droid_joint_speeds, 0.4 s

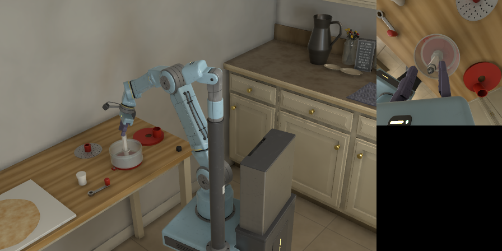R joints 12 23 -2 99 11 60 84, 581 -58 173, 23 29 -93, 77 -63 0, 46. Torso joints 503. Base. Camera -697 1260 1222, 49 -71 -50, -84 -54 -5

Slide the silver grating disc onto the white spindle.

[0.08, 0.30, 0.12, -0.29, 0.42, -0.30, 0.18, 0.33, 0.000, 0.000, 0.000, 0.000]
